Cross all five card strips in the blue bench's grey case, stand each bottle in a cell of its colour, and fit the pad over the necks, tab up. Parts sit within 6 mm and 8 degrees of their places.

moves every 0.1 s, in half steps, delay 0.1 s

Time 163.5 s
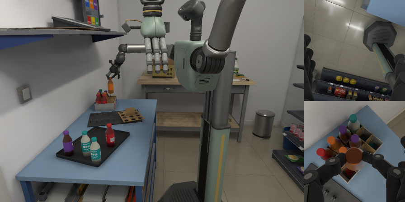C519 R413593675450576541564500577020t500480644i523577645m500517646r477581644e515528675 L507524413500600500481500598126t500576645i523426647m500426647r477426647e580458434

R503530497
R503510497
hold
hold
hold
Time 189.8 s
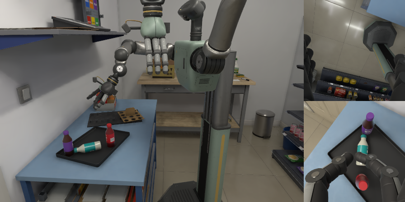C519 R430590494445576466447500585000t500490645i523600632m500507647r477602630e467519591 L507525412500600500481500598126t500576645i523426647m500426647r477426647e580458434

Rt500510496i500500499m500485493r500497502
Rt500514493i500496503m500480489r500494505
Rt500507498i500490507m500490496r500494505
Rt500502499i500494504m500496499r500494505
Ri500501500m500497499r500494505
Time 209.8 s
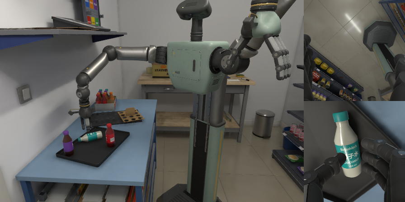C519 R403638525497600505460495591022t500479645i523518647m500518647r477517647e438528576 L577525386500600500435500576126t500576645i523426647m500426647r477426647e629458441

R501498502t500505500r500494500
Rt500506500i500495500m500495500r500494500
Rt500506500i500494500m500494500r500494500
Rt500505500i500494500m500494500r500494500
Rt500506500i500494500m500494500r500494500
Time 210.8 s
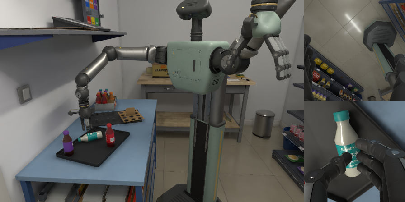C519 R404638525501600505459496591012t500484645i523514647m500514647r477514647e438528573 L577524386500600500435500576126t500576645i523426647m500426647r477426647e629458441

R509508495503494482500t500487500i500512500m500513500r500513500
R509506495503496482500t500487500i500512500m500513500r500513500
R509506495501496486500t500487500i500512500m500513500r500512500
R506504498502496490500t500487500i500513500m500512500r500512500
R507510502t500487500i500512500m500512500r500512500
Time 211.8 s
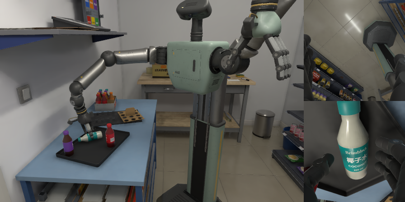C519 R407648524518598510453500589067t500457645i523541647m500542647r477542647e438536562 L577524386500600500435500576126t500576645i523426647m500426647r477426647e629458441

R505520503
R504512502
R504506502
hold
hold
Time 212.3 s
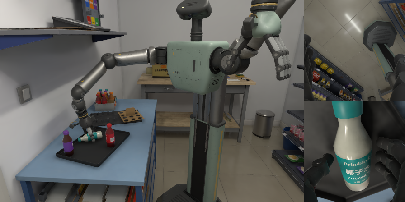C519 R408653524518598510453500589068t500457645i523541647m500542647r477542647e438539561 L577524386500600500435500576126t500576645i523426647m500426647r477426647e629458441

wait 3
R500498500
hold
hold
Rt500501500i500499500m500499500r500499500
Rt500504500i500496500m500496500r500496500
Rt500505500i500495500m500495500r500495500
Rt500505500i500495500m500495500r500495500
Rt500505500i500495500m500495500r500495500
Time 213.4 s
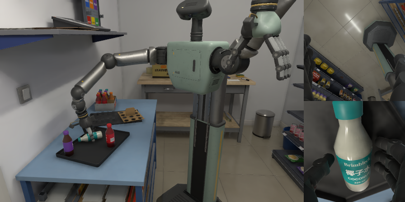C519 R408653524518598510453500589061t500460645i523538647m500539647r477538647e438539561 L577524386500600500435500576126t500576645i523426647m500426647r477426647e629458441

Rt500505500i500495500m500495500r500495500
Rt500505500i500495500m500495500r500495500
Rt500505500i500495500m500495500r500495500
Rt500505500i500495500m500495500r500495500
Rt500505500i500495500m500495500r500495500
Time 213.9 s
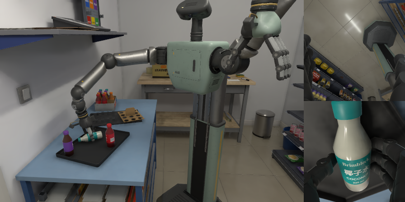C519 R408652524518598510453500589049t500466645i523532647m500532647r477532647e438539561 L577524386500600500435500576126t500576645i523426647m500426647r477426647e629458441

Rt500501500i500495500m500495500r500494500
Ri500495500m500495500r500499500
Ri500495500m500500499
Rt500502499i500499499m500499499r500498499
Rt500510498i500497499m500496499r500494499
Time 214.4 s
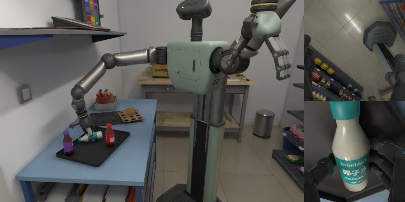C519 R408652524518598510453500589046t500465645i523526647m500529646r477530647e438539561 L577524386500600500435500576126t500576645i523426647m500426647r477426647e629458441

Rt500517496i500494498m500491499r500491498
Rt500521494i500491498m500489498r500489497
hold
Ri500490498r500489498
Rm500489497
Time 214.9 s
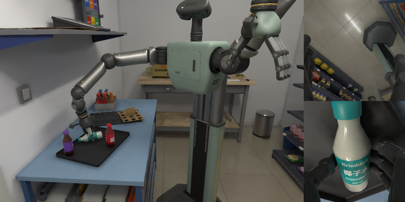C519 R408653524518598510453500588041t500469644i523526647m500528647r477528647e438539561 L577524386500600500435500576126t500576645i523426647m500426647r477426647e629458441

Rt500518495r500489497
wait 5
R503492500
R503486500500500503500
R500476500498502507500
R498466501498502510500
R498458501496502511500
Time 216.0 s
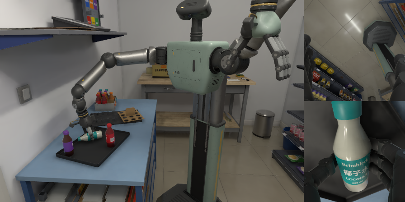C519 R408650524515599509454499589041t500469644i523526647m500527647r477528647e438535565 L577525386500600500435500576126t500576645i523426647m500426647r477426647e629458441

R497458500496502511500
R493462501496502514500
R488466502495504517500
R484470505493506523500
R481470508492506532500
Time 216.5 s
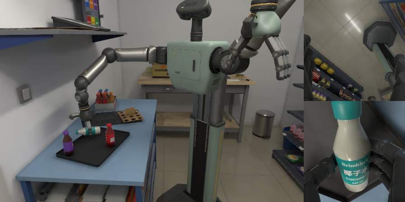C519 R405641524501600504457497590041t500469644i523526647m500527647r477528647e438529576 L577524386500600500435500576126t500576645i523426647m500426647r477426647e629458441

R479472509490508536500
R476472509489508534500
R475474510491508533500
R473472509490508536500
R475476507490506536500
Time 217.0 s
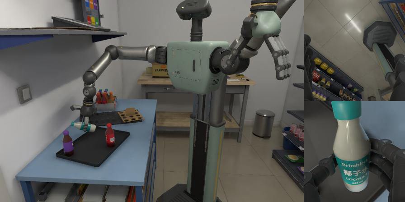C519 R397634526469595496466492594041t500469644i523526647m500527647r477528647e440528590 L577524386500600500435500576126t500576645i523426647m500426647r477426647e629458441

R473480509489506534500e510518535 Le496500498
R473484509489508534500
R473486509490508536500
R472488507490506536500
R469492507490506536500
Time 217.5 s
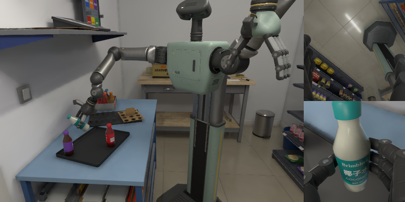C519 R388630527439579491475492597041t500469644i523526647m500527646r477528647e443532598 L577524386500600500435500576126t500576645i523426647m500426647r477426647e629458441

R469498507489508534500e507528512
R467500506489508534500e505530509
R466504509490508536500e499524496
R465506508489506537500e497526487
R467508506489506537500
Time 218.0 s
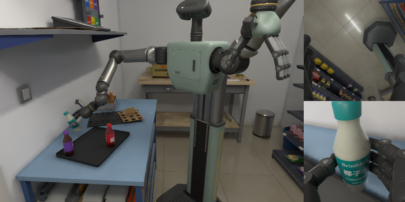C519 R378630529416554491485494599041t500469644i523526647m500527646r477528647e443539599 L577524386500600500435500576126t500576645i523426647m500426647r477426647e629458441

R468508508490508536500
R473508504491508533500
R478512502491506530500
R486522501494502521500
R493530501497502513500m500489498r500488498
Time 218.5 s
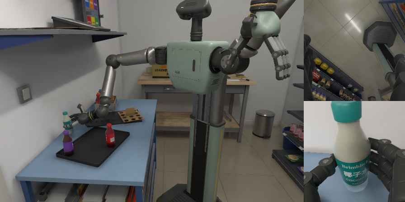C519 R369633531403525493493499600032t500474643i523521646m500524646r477526646e440545582 L577524386500600500435500576126t500576645i523426647m500426647r477426647e629458441

R500536503498502507500t500511497i500494499m500493499r500492499
R501534502498500504500t500508499i500494499m500494500r500493500
R501520502500500503500t500507499i500493499m500494500r500494500
R501498502500500500500t500507499m500495500r500495500
Rt500508498i500496500m500496500r500495499
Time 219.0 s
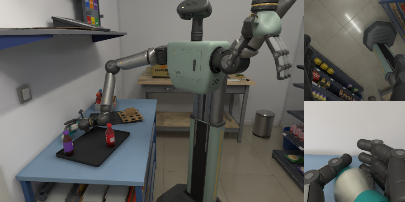C519 R369639531402519493494502600007t500487641i523512644m500512644r477513645e440551576 L578525386500600500435500576126t500576645i523426647m500426647r477426647e629458441

Rt500509497i500497500m500496499r500494498 L500498503
Ri500497500r500492498
Rt500508498i500497500m500497500
Rt500507498i500497500r500491497
R500502500503500497500t500507498m500498500r500491497
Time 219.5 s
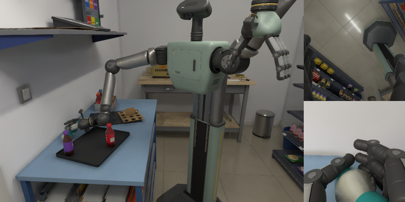C519 R369638531402520494494502600000t500492640i523508644m500508644r477512645e440550576 L578524386500600500435500576126t500576645i523426647m500426647r477426647e629458441

R497502500503498495500t500507497i500497500m500497499r500491497
R494502499504498492500t500508497m500496499r500491497
R493502498506498488500r500491497
R489502496509496482500m500495499
R486500496511496481500t500508497
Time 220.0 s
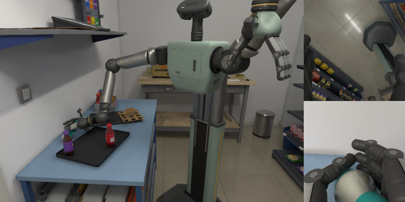C519 R367638530404527493493499600000t500493640i523505644m500508644r477509645e440548582 L578525386500600500435500576126t500576645i523426647m500426647r477426647e629458441

R484502493512494477500i500499500
R482502491514494473500t500507497i500496499m500494498r500495498
R481504492516494472500
R481504492516494472500t500508497i500496499m500493498r500495499
R481506489517494471500i500497499
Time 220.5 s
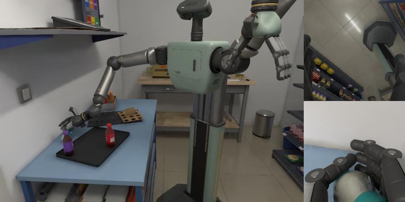C519 R362638528413548493486489598000t500494641i523502643m500508645r477506644e441545588 L578525386500600500435500576126t500576645i523426647m500426647r477426647e629458441

R481506489517494471500m500492498r500495499
R484506490516494472500t500508496i500498499m500491497
R487506490517496473500t500508496i500498499r500496498
R488506492515496475500i500498500r500496498
R491504492514496479500i500498500
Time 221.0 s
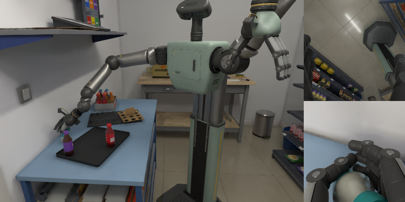C519 R357641524428570499477478595000t500496641i523500643m500508646r477502644e439544579 L577524386500600500435500576126t500576645i523426647m500426647r477426647e629458441

R492504493510496484500t500508496m500490496
R493502495509498485500
R496502498507498489500t500508496i500499500r500498500
R497502497503498495500
hold
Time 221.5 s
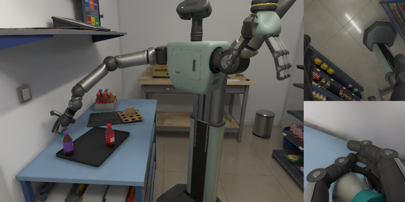C519 R355642523439579503471474592000t500496641i523498643m500508646r477499643e439544571 L577524386500600500435500576126t500576645i523426647m500426647r477426647e629458441

Rt500508496i500499500m500489496
R500500503500500500500
Rt500509496
R500502500i500499500r500499500
R503502500499500506500t500503498i500505501m500494497r500505501
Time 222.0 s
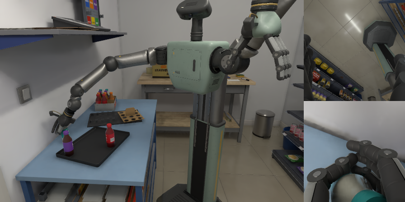C519 R355642523440580503471474592000t500497641i523498643m500509647r477499643e439544571 L577524386500600500435500576126t500576645i523426647m500426647r477426647e629458441

R507500502499500511500t500485503i500516503m500509500r500518504
R510500502500500516500t500473504i500529504m500518500r500533504
R513498503499500518500t500467504i500534503m500525501r500528503
R511498501500500516500t500474502i500530501m500524500
R510496502500500513500i500521499m500520499r500513500
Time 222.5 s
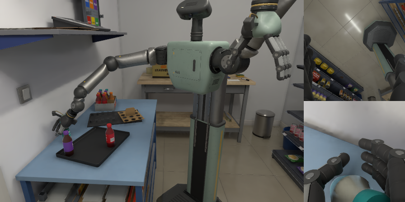C519 R357642523431573503474471592035t500474645i523526647m500526647r477526647e439545574 L577524386500600500435500576126t500576645i523426647m500426647r477426647e629458441

R507494502499500508500i500516498m500515498
R501492502m500509498
R501480502496500501500i500501500m500498500
R504464502493502498500i500494501m500494501
R504450502492504496500i500492501m500493501
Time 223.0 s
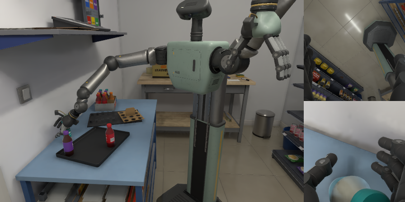C519 R358639523428570502475471593062t500462645i523544646m500542646r477536647e439542578 L577525386500600500435500576126t500576645i523426647m500426647r477426647e629458441

R504442502489504496500i500493501
R507442502489502496500
R510442502488502494500i500498500
R517444502487504493500
R527450504485506494500
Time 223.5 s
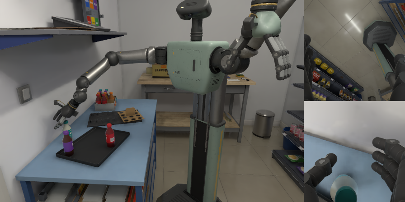C519 R360624523432573497477482596057t500462645i523536647m500536646r477536647e440536587 L577524386500600500435500576126t500576645i523426647m500426647r477426647e629458441

R535456505484506493500
R542464504484504493500
R539472504485504494500
R532480505489504496500
R520488502495502497500
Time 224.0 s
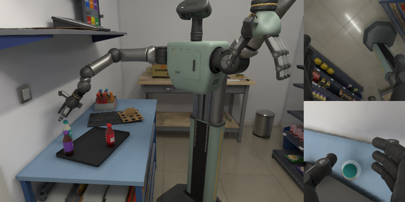C519 R369615524436576489481498598057t500462645i523536647m500536646r477536647e443533598 L577524386500600500435500576126t500576645i523426647m500426647r477426647e629458441

hold
hold
hold
hold
Rt500497501i500506501m500503501r500506501
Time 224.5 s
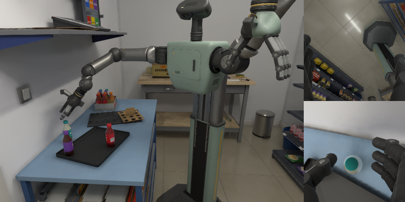C519 R371614524437577489481499598057t500462645i523536647m500536646r477536647e443533598 L577525386500600500435500576126t500576645i523426647m500426647r477426647e629458441

Rt500487503i500524502m500513503r500521501
Rt500474503i500545496m500526502r500541497
Rt500468500i500554486m500532499r500554486
Rt500472497i500539486m500526497
Ri500527485r500529484
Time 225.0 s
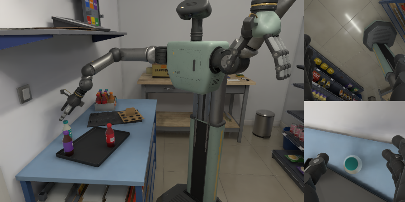C519 R371614524437577489481499598108t500438648i523583642m500563649r477581643e443533598 L577524386500600500435500576126t500576645i523426647m500426647r477426647e629458441

Rt500491498i500514490r500515490
Rt500495499
Rm500501500r500504497
Rt500500499m500499500
R506500501500494500500t500504499m500495500
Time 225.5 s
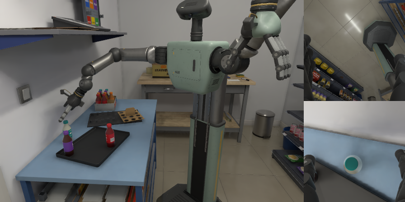C519 R371614524437576489481499598126t500424645i523600632m500574646r477603629e443533598 L577524386500600500435500576126t500576645i523426647m500426647r477426647e629458441

R512504498500486500500t500508499m500491500
R514506499500484500500t500510500m500490500
R514504499498486501500t500511500m500489500
R509502498498490501500t500510500m500489500
Rt500508500m500489500
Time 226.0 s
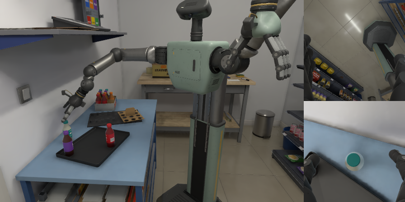C519 R373615523438576481470499596107t500436645i523600632m500561647r477603629e445533603 L577524386500600500435500576126t500576645i523426647m500426647r477426647e629458441

Rt500506500m500489500
R503498500t500506500m500488500
Rt500507500m500488500
Rt500508500m500488500
Rt500508500m500488500
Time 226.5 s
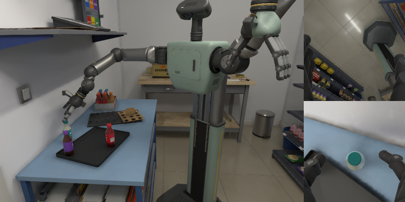C519 R373615523438576481469499595081t500445645i523600632m500544647r477603629e445533603 L577524386500600500435500576126t500576645i523426647m500426647r477426647e629458441

Rt500509500m500495500
Rt500509500m500495500
Rt500509500m500496500
Rt500509500
Rt500509500
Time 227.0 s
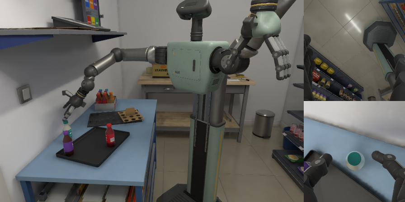C519 R373615523438576481469499595060t500457645i523600632m500534647r477603629e445533603 L577524386500600500435500576126t500576645i523426647m500426647r477426647e629458441

Rt500501499m500497499
Rt500506499i500501499m500489498r500498502
Rt500502499i500503497m500499500r500499500
Rt500501500m500500501
Rt500503500m500505501r500501499
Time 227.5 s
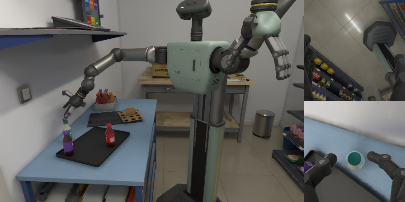C519 R373615523438576481469499595047t500463645i523599632m500528646r477601631e445533603 L577524386500600500435500576126t500576645i523426647m500426647r477426647e629458441

hold
Ri500504496r500502498
Rr500504496
Rm500501500
Rr500504496
Ri500503497m500499500
R503514500t500504500m500496500r500503497
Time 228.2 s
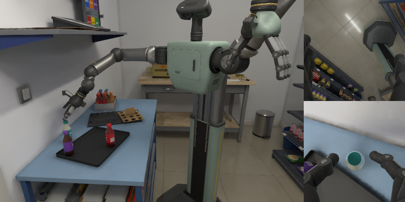C519 R373615523438576481469499595049t500466645i523600632m500532647r477599632e445533603 L577524386500600500435500576126t500576645i523426647m500426647r477426647e629458441

R503534500499502498500t500505500m500495500
R503542500m500495500
R502540499t500505500m500495500
R501530502t500505500m500495500
R504518502t500505500m500495500
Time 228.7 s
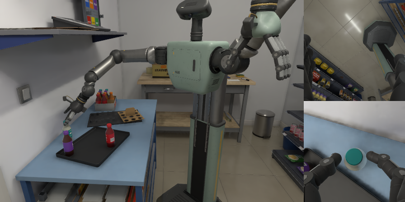C519 R373625523439577481470500596037t500471645i523599632m500525647r477598633e444537601 L577524386500600500435500576126t500576645i523426647m500426647r477426647e629458441

R503508500t500505500m500495500
R503500500t500505500m500495500
Rt500505500m500495500
Rt500505500m500495500
Rt500505500m500495500
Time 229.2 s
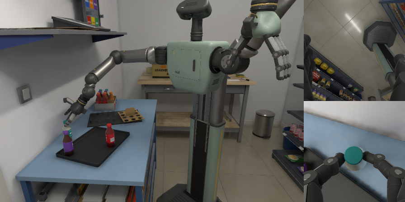C519 R373627523439577481470500595023t500478645i523599632m500519647r477598633e444537601 L577524386500600500435500576126t500576645i523426647m500426647r477426647e629458441

Rt500501500m500498500
Rt500505498i500502498m500491496r500503498
Rt500509497i500498501m500485494r500499501
Rt500510496i500495504m500483493r500495504
Rt500511496i500494504m500483494r500493506
Rt500512496i500496503r500493506
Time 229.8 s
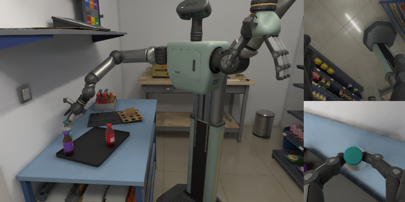C519 R373627523439577481470500595019t500480645i523592638m500516646r477596635e444537601 L577524386500600500435500576126t500576645i523426647m500426647r477426647e629458441

R503496500i500498502m500483493r500494504
hold
Rt500512496m500482493r500496502
R503494500i500499500m500482492r500495503
R503490500t500513495i500498501m500481492r500494503
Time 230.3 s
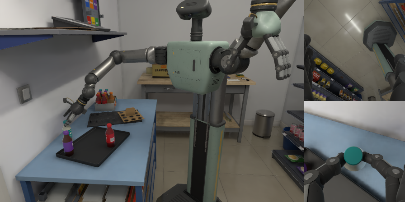C519 R373627523439577481470500595019t500480645i523589640m500516646r477588640e444537600 L577524386500600500435500576126t500576645i523426647m500426647r477426647e629458441

R501484502i500497502r500494503
R503478500t500514495i500495503m500479491
R503480500t500515494m500477490r500495502
R503486500t500516493i500498501m500475488
Rt500517493i500499500m500474488r500496502
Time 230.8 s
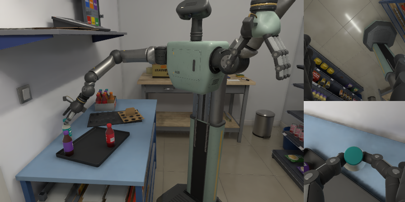C519 R373624523439577481470500595018t500481644i523584643m500516646r477580644e444536601 L577524386500600500435500576126t500576645i523426647m500426647r477426647e629458441

Ri500499500
R504494502i500498501
R504478502t500516494i500497502m500475488
R503456503
R503432516500504500500
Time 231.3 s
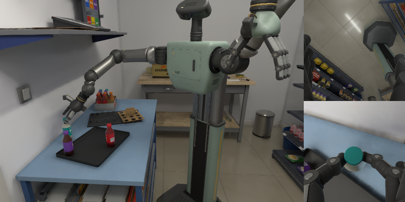C519 R373620523439577481470500595018t500481644i523581644m500516646r477578645e444535603 L577524386500600500435500576126t500576645i523426647m500426647r477426647e629458441

R500418536500508500500i500500499
R497416559501512502500
R497424579501516502500
R496426588500520500500i500497501
R496430588500520500500
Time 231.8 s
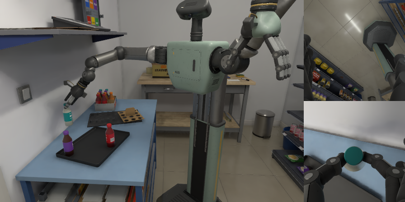C519 R372599540436576489483500598018t500481644i523581644m500516646r477578645e450530614 L577524386500600500435500576126t500576645i523426647m500426647r477426647e629458441

R496434581500518500500
R497440572500516500500
R497454554502512499500
R500468538503508500500
R501480520501506502500
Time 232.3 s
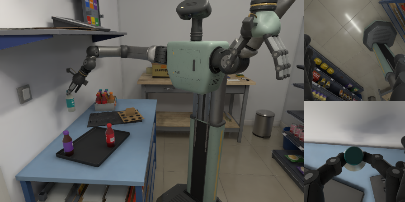C519 R370586558436577497495500600018t500481644i523578645m500516646r477578645e456529622 L577524386500600500435500576126t500576645i523426647m500426647r477426647e629458441

hold
R504494499500500500500
hold
hold
B500501495
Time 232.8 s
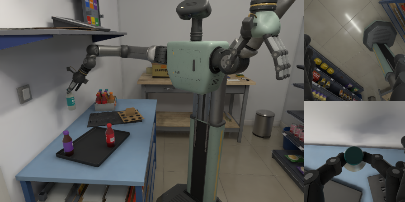C519 R370586558436577498496499600018t500481644i523578645m500516646r477578645e456529622 L577524386500600500435500576126t500576645i523426647m500426647r477426647e629458441

B499502484
B497504469
B496506456
B495508446
B495509437
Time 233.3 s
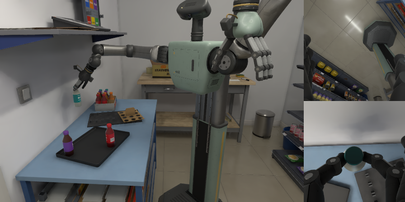C519 R377586584436577506509499600018t500481644i523578645m500516646r477578645e471529636 L560524386500600500445500584126t500576645i523426647m500426647r477426647e619458434

R504494499 B495510431
B495510428
B494510428
B495510433
B495509439
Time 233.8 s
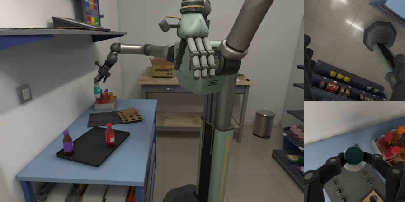C519 R403586633440577523535500594018t500481644i523578645m500516646r477578645e507529658 L527524393500600500469500595126t500576645i523426647m500426647r477426647e596458424

B496507450
B497505460
B498504473
B499502488
hold
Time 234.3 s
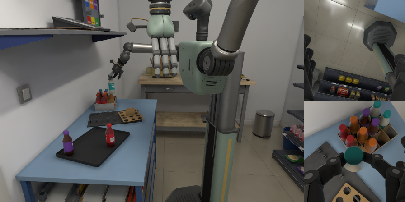C519 R420586653444577531547500588018t500481644i523578645m500516646r477578645e526529665 L512524400500600500482500598126t500576645i523426647m500426647r477426647e584458421

hold
hold
hold
R500494523500504500500
R493494549500508500500
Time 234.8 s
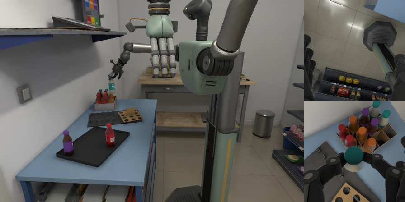C519 R420586655444577531548499588018t500481644i523578645m500516646r477578645e526529665 L512524400500600500482500598126t500576645i523426647m500426647r477426647e584458421

R489496576500512500500
R484496598500516503500
R483496609500518503500
R484494608501518502500
R485494599501516502500
